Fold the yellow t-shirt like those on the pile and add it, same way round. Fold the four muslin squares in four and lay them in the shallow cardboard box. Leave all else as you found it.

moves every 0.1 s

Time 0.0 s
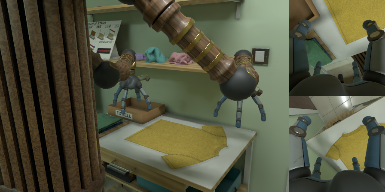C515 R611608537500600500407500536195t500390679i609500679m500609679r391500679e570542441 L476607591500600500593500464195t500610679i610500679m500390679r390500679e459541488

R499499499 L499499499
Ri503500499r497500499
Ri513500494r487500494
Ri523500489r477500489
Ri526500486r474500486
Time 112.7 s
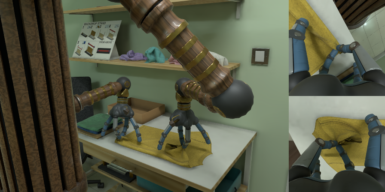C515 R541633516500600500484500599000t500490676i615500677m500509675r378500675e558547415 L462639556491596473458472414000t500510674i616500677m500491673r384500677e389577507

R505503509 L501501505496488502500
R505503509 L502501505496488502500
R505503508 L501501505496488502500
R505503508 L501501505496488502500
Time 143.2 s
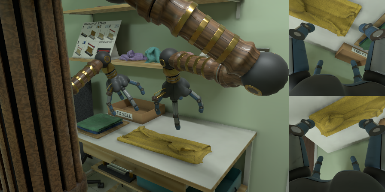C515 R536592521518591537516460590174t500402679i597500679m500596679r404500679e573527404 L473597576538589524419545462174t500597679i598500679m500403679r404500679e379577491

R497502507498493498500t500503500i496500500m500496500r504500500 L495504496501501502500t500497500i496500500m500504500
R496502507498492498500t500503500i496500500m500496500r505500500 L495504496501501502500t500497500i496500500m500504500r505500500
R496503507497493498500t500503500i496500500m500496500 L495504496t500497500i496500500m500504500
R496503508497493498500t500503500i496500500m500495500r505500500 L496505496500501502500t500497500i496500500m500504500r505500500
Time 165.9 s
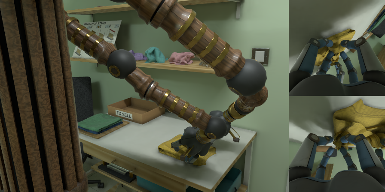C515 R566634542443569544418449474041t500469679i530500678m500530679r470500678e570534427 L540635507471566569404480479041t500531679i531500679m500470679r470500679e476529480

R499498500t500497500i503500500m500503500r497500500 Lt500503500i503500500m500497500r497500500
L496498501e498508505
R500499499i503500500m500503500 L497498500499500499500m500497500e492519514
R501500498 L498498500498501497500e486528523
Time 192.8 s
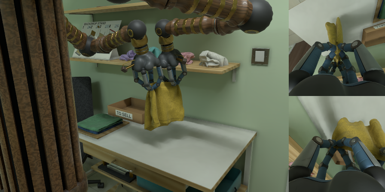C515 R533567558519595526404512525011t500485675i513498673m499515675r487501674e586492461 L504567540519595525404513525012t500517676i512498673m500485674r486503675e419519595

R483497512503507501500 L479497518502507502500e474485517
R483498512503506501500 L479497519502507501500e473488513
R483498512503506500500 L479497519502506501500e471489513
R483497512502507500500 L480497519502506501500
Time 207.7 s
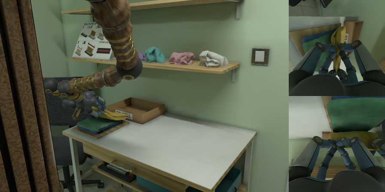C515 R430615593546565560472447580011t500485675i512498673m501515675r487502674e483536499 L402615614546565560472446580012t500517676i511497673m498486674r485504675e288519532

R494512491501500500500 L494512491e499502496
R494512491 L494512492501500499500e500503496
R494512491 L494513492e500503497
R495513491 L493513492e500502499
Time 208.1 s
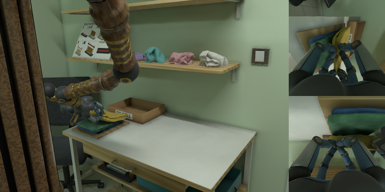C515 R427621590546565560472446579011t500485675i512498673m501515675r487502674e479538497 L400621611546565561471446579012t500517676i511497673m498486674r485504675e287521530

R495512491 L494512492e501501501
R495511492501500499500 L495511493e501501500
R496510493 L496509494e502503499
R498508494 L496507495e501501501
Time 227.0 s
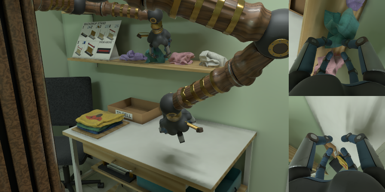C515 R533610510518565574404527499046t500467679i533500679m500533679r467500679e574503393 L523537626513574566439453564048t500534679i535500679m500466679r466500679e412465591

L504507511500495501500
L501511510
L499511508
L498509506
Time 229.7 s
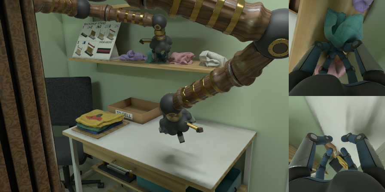C515 R533610510518565574404527499046t500467679i533500679m500533679r467500679e574503393 L524546631509574566437453562004t500515673i512500671m501491670r491501670e416471590

hold
L498501499t500487492i483500489m500517489r516499489
L498501499
L498501499
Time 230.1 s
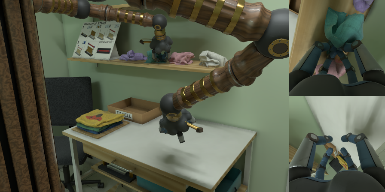C515 R533610510518565574404527499046t500467679i533500679m500533679r467500679e574503393 L524546631509574566437453562004t500515674i511500671m501491671r491502671e416471590

Li482500488
hold
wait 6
L498497499501500499500
L497493496501501499500
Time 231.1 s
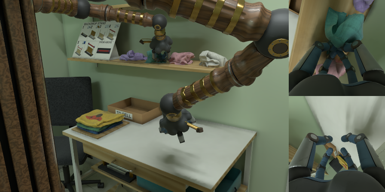C515 R533610510518565574404527499046t500467679i533500679m500533679r467500679e574503393 L524545630509574567437453561004t500515674i512500671m501491671r491502671e416471590

L495488494502502499500e496492502
L494484492504502498500t500486492e496490502
L493484489504503498500
L492487488503504499500r517498489
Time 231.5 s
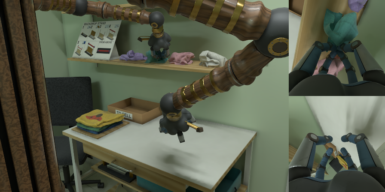C515 R533610510518565574404527499046t500467679i533500679m500533679r467500679e574503393 L523539627513571569438451561003t500514674i512499672m500491671r491502671e412467591

L491490488503504499500i481501488m500518488
L491490488503504500500
L490491487503504500500t500486491r518499488
L489492486503504500500i480501487
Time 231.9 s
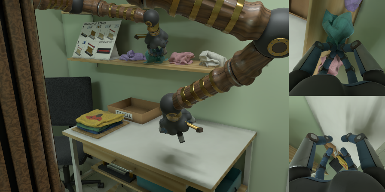C515 R533610510517565574404527499046t500467679i533500679m500533679r467500679e574503393 L520535621518567572442448563004t500514674i512499672m501491672r491502671e407464593

L488494486502504500500m499519487e492493502
L489495488502504499500t500485491
L491497491502503500500
L494497493
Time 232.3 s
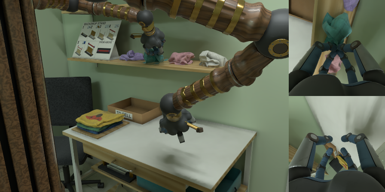C515 R533610510518565574404527499046t500467679i533500679m500533679r467500679e574503393 L516533616523564573445446564003t500514675i512499672m500491672r491502672e403462594

Lr519498487
L498499499500500500500t500485490i479501486
hold
hold
Lm500520486
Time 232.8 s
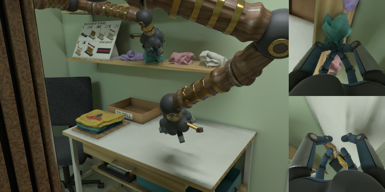C515 R533610510518565574404527499046t500467679i533500679m500533679r467500679e574503393 L515533615523564573446446564003t500514675i511499672m500491672r491502672e403462594

L497497498500501499500
L495493495501502499500
L491488492501502499500
L489483488501503499500
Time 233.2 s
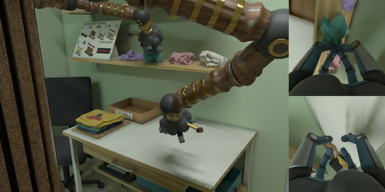C515 R533610510517565574404527499046t500467679i533500679m500533679r467500679e574503393 L513529612525563573447446565003t500514675i512499673m500491672r491502672e400460595

L488481486502504499500
L488481485502504499500
L488483486501504499500e490487501
L488484485501504498500
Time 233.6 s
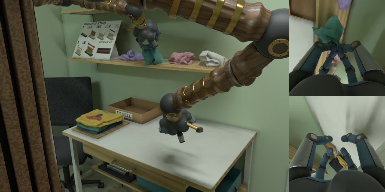C515 R533610510517565574404527499046t500467679i533500679m500533679r467500679e574503393 L509521606532561573450445567003t500514675i512499673m500491672r491502672e395455595

L488485485502503498500
L488488484502504499500
L488491484502504499500
L488492484502504499500
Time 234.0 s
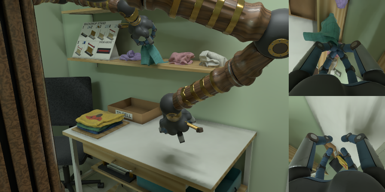C515 R533610510517565574404527499046t500467679i533500679m500533679r467500679e574503393 L505516598537558573453444568003t500514675i512499673m500491672r491502672e390451596

L489494483501504499500
L488497483501503499500
L488499483501503499500
L488500481500504499500e493497501
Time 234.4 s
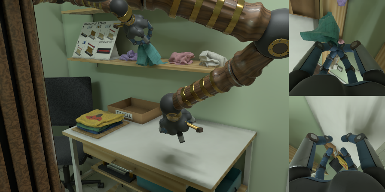C515 R533610510517565574404527499046t500467679i533500679m500533679r467500679e574503393 L501515590542556571456444570003t500514675i512499673m500491672r491502672e387451596

L488500479499504499500
L488501478499504499500
L489502477499504500500
L489502476499503500500
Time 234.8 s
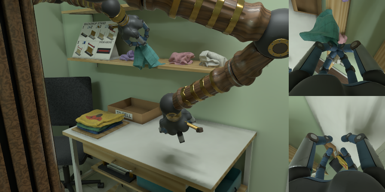C515 R533610510518565574404527499046t500467679i533500679m500533679r467500679e574503393 L496516580547557568460445574003t500514675i512499673m500491672r491502672e385450596

L490502476499503499500
L491503476499504499500
L492503476500504500500
L492504477500503500500e508502500
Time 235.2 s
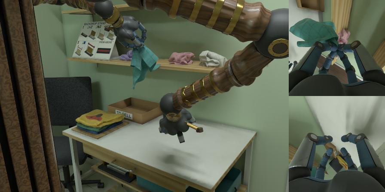C515 R533610510518565574404527499046t500467679i533500679m500533679r467500679e574503393 L493518569551557565464446576003t500514675i511499673m500491672r491502672e387453596

L493504479499503499500
L495504481499504499500
L496505482499504499500
L497506485498503499500
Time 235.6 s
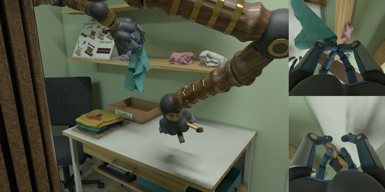C515 R533610510518565574404527499046t500467679i533500679m500533679r467500679e574503394 L492520561556557561467448579003t500514675i511499672m500491672r491502672e389455596

L499508486498503499500
L500511487497503499500
L501515488496502498500
L501519489496502498500
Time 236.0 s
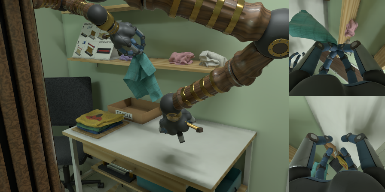C515 R533610510518565574404527499046t500467679i533500679m500533679r467500679e574503394 L493526555559558556469452582003t500514675i511499672m500491672r491502672e391460596

L501520490496502498500e501515500
L501519492497502498500e501513501
Re500501502 L502515493497502499500e499513500
L501511495
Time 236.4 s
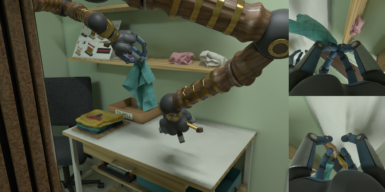C515 R533610510518565574404527499046t500467679i533500679m500533679r467500679e574503393 L495534552562559552470457585003t500514675i511499672m500491672r491502672e392467596

L499506498499501499500
L499503499
hold
L498499499
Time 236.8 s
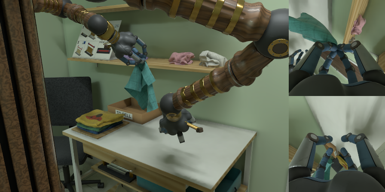C515 R533610510518565574404527499046t500467679i533500679m500533679r467500679e574503393 L495535552563559551471457586003t500514675i511499672m500491672r491502672e391469596

hold
hold
hold
hold
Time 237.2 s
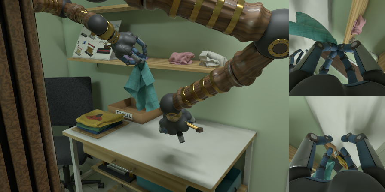C515 R533610510518565574404527499046t500467679i533500679m500533679r467500679e574503393 L495535551563559551471457586003t500514675i511499672m500491672r491502672e391469596

hold
hold
hold
hold
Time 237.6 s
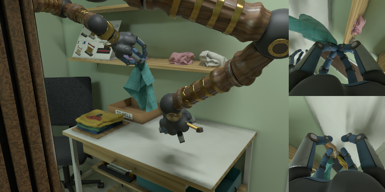C515 R533610510518565574404527499046t500467679i533500679m500533679r467500679e574503393 L495535551563559551471457586003t500514675i511499672m500491672r491502672e391469596

hold
hold
hold
hold
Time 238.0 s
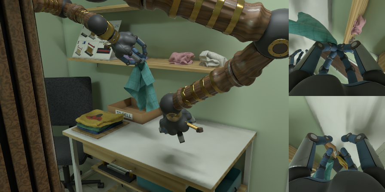C515 R533610510518565574404527499046t500467679i533500679m500533679r467500679e574503393 L495535551563559551471457586003t500514675i511499672m500491672r491502672e391469596

hold
hold
hold
hold
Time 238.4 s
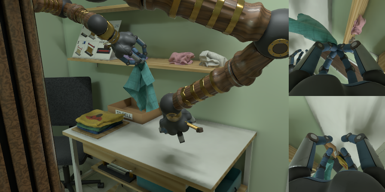C515 R533610510518565574404527499046t500467679i533500679m500533679r467500679e574503393 L495535551563559551471457586003t500514675i511499672m500491672r491502672e391469596

hold
hold
hold
hold
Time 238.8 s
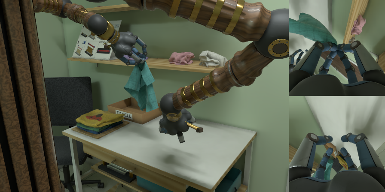C515 R533610510518565574404527499046t500467679i533500679m500533679r467500679e574503393 L495535551563559551471457586003t500514675i511499672m500491672r491502672e391469596

hold
hold
hold
hold
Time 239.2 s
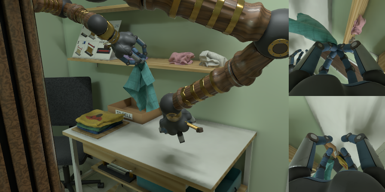C515 R533610510518565574404527499046t500467679i533500679m500533679r467500679e574503393 L495535551563559551471457586003t500514675i511499672m500491672r491502672e391469596

hold
hold
hold
hold
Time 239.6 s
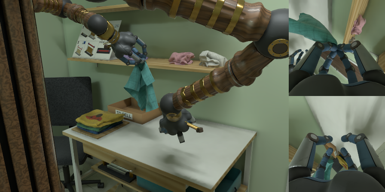C515 R533610510518565574404527499046t500467679i533500679m500533679r467500679e574503393 L495535551563559551471457586003t500514675i511499672m500491672r491502672e391469596

hold
hold
hold
hold
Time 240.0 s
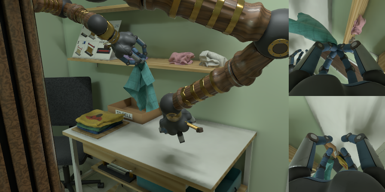C515 R533610510518565574404527499046t500467679i533500679m500533679r467500679e574503393 L495535551563559551471457586003t500514675i511499672m500491672r491502672e391469596

hold
hold
hold
hold
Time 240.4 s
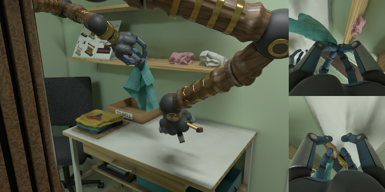C515 R533610510518565574404527499046t500467679i533500679m500533679r467500679e574503393 L495535551563559551471457586003t500514675i511499672m500491672r491502672e391469596

hold
hold
hold
hold
hold
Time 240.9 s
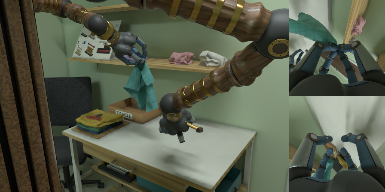C515 R533610510518565574404527499046t500467679i533500679m500533679r467500679e574503393 L495535551563559551471457586003t500514675i511499672m500491672r491502672e391469596

hold
hold
hold
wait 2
R498498501501500499500 L499499501498498499500
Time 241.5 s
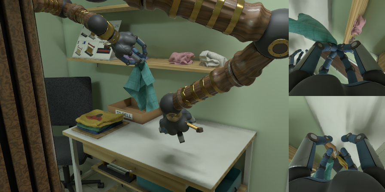C515 R533610510518565574404527499046t500467679i533500679m500533679r467500679e574503393 L495535551562559551470458586003t500514675i511499672m500491672r491502672e391469596

R497498502501499498500 L500499502496496497500
R495498503502498498500 L500500503495493496500
R494497505503498497500 L500500504493492495500
R494497505503499497500e495511498 L501499504492491494500
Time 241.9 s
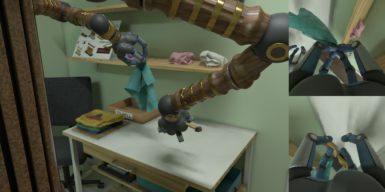C515 R531609512518562576405531497046t500467679i533500679m500533679r467500679e573505393 L496535553561560552459469585003t500514675i511499672m500491672r491502672e389474596

R493497505502499497500e495511497 L501498504492491494500
R494498504502498497500 L500499504493491494500
R494498504503498497500 L500499504493491494500
R494497505503498497500e495510497 L501500504492492494500
